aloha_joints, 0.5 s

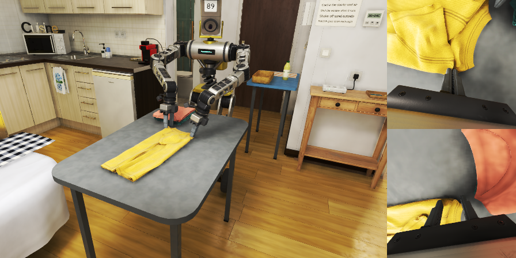R joints 81 5 -104 53 -94 69 -34, 563 -38 26, 11 -1 -99, -99 10 -11, 42. L joints 76 16 -96 40 -76 62 -77, 611 129 22, 9 -31 -95, -99 7 -12, 2. Torso joints 400. Base. Camera 1617 560 545, -84 -36 -41, -40 92 2
[1.328, 0.288, -1.670, 0.696, -1.318, 1.083, -1.347, 0.02, 1.405, 0.091, -1.815, 0.925, -1.643, 1.197, -0.590, 0.38, 0.400, 0.000, 0.000, 0.000]

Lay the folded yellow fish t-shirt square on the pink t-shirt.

[1.327, 0.286, -1.670, 0.693, -1.318, 1.084, -1.348, 0.03, 1.382, 0.077, -1.819, 0.892, -1.649, 1.179, -0.604, 0.34, 0.400, 0.000, 0.000, 0.000]
